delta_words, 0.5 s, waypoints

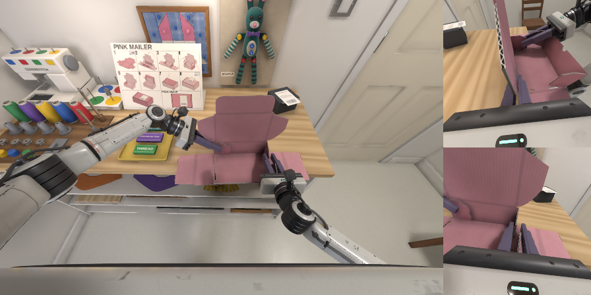R 183 512 351, -2 35 94, 100 0 2, 20. L -12 507 397, 81 58 -4, 0 -7 -100, 7. Base. Head 0 52. Camera 551, 0 79 61, 100 0 0

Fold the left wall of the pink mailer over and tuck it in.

R left 3 down 1 away 14 tipnear 3 cw 2 close 6 L right 1 down 1 away 1 cw 1 close 2 B500500500
